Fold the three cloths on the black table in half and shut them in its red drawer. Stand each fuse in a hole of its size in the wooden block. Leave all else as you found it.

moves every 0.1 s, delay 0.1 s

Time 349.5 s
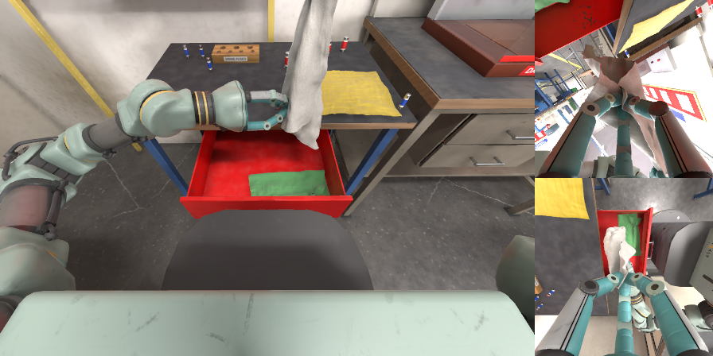C555 R519506341500600500450500413000t500491648i505505649m495505648e563477295 L507558343592521534466500594002t500508649i508495649m491495648e388570304 E500555

Lt500492496i491506495m506504496
Lt500486493i484510491m513508491
Lt500481490i478514486m520511486
Lt500479489i475515483m522514484
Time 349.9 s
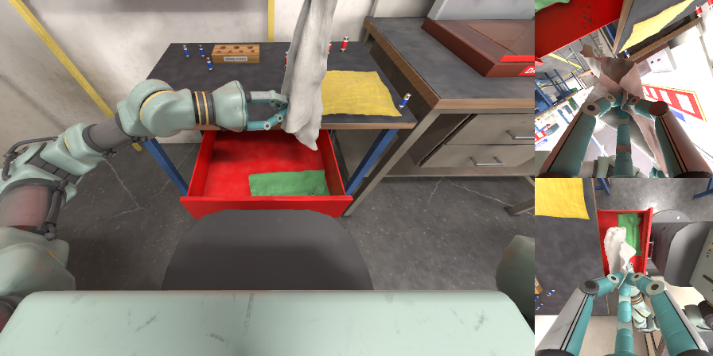C555 R519506341500600500450500413000t500491648i505505649m495505648e563477295 L507558343592521534466500594001t500508648i507495649m493495648e388570304 E500555

hold
hold
hold
hold
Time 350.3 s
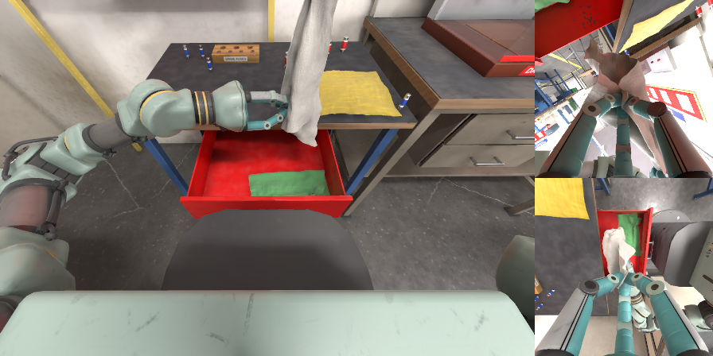C555 R519506341500600500450500413000t500491648i505505649m495505648e563477296 L507558343592521534466500594001t500507648i507494649m493494648e388570304 E500555

Lt500480488
hold
hold
hold
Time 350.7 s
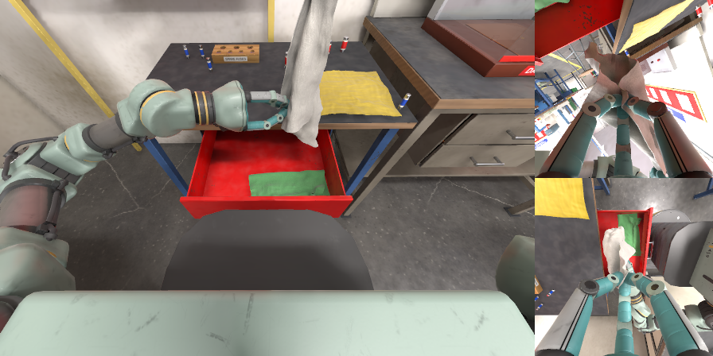C555 R519506341500600500450500413000t500491648i505505649m495505648e563477296 L507558343592521534466500594001t500507648i507494649m493494648e388570304 E500555

hold
hold
hold
hold
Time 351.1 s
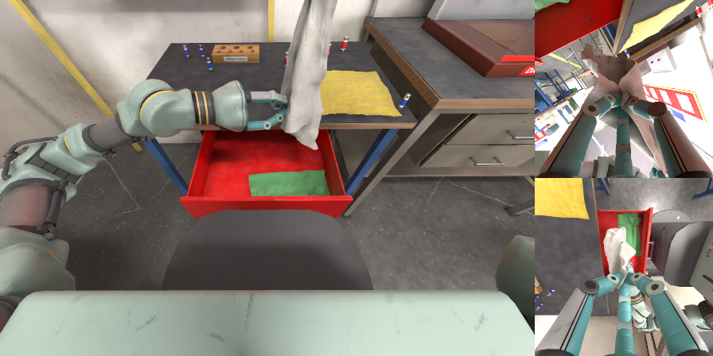C555 R519506341500600500450500413000t500491648i505505649m495505648e563477296 L507558343592521534466500594001t500507648i507494649m493494648e388570304 E500555

R500503498500499500500 L493499497500500503500
R501506498500498500500 L487500495499501506500
R503510497500496500500 L478499493498502511500
R505513496500494500500 L472500492497503515500
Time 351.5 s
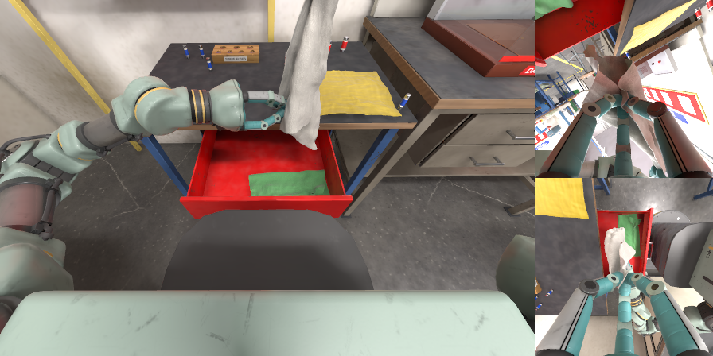C555 R519507341500600500452500413000t500491648i505505649m495505648e564477296 L505558342591524533466499594001t500507648i507494649m493494648e387568304 E500555

R506516494500493500500 L468498491497504518500e484456495
R506519494500492500500 L467498490496504521500
R506521493500491500500 L468496490496505522500
R505523493500491500500 L470495491496505523500
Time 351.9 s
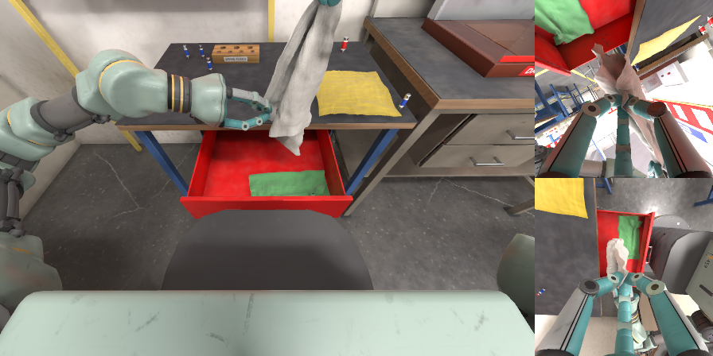C555 R521512339500600500459500409000t500491648i505505649m495505648e570480298 L496559340586543529470496595001t500507648i507494649m493494648e380555301 E500555

R505523492500491500500 L473494491496505523500
R504524492500491500500 L474492491496505524500
R504524491501491500500 L476492491495505524500
R503525490500491500500 L478492491495505524500
